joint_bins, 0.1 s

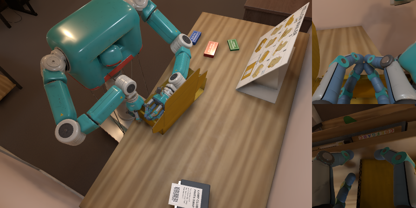R joints 68 44 -60 122 70 -99 42, 394 -133 25, 14 0 -99, 70 71 10, 48, tips 0 -31 123, 31 0 123, 0 30 123, -30 0 123. L joints 59 17 -48 80 -72 39 -102, 476 -145 103, -3 -98 -18, -72 -11 69, 4, tips 0 10 123, 9 0 123, 0 -8 123, -7 0 122. Torso joints 325. Base. Camera 890 -416 939, -43 34 -83, 75 66 -12

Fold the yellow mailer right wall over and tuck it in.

128 128 128 128 128 128 128 97 128 128 128 128 128 128 128 128 128 128 128 128 131 130 128 131 127 127 133 43 128 128 128 128 128 128 128 128 128 127 128 129 128 128 128 128
